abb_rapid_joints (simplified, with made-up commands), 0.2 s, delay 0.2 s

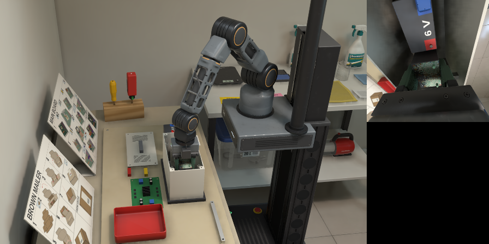R joints -39 37 110 0 33 -51, 398 270 932, 0 0 -100, -100 0 0, 47. Torso joints 592. Base. Camera 595 1575 1920, -12 -84 -52, -99 13 2
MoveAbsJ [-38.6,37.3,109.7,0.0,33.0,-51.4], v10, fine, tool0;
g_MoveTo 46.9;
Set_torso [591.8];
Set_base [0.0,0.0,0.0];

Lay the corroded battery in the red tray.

MoveAbsJ [-38.6,24.2,109.0,0.1,46.7,-51.4], v300, fine, tool0;
g_MoveTo 36.9;
